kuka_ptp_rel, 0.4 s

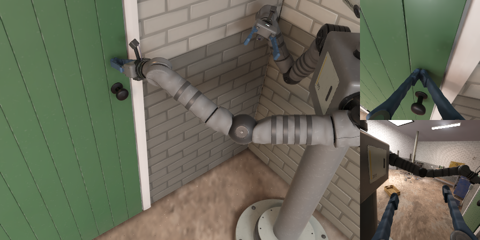R joints 5 27 38 134 -92 116 -90, 308 -228 1160, 14 99 -7, 93 -10 36, 124. L joints 72 -2 -33 47 -146 48 -35, 876 -60 1158, 76 -57 -31, -63 -76 -16, 0. Camera 544 1014 1934, 5 -71 -70, -100 -9 2

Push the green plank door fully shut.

R: PTP_REL {A1 0.02, A2 0.03, A3 -0.08, A4 -0.10, A5 -0.04, A6 -0.01, A7 -0.05}
L: PTP_REL {A1 2.03, A2 -2.41, A3 0.53, A4 -5.82, A5 1.15, A6 -3.14, A7 -1.18}
